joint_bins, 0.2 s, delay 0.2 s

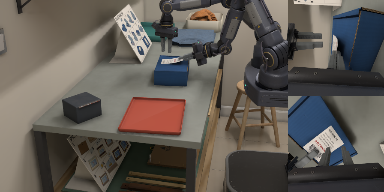R joints -43 64 -45 49 20 83 -48, 584 17 964, 0 -1 -100, 88 -48 0, 30. L joints -52 49 -21 127 44 -59 -103, 505 35 926, 95 3 -31, -31 0 -95, 0. Torso joints 464. Base. Camera 352 1898 1540, 17 -90 -40, -98 -18 -2

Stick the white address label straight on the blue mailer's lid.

128 131 128 132 130 122 127 0 128 128 128 128 128 128 128 1 128 128 128 128
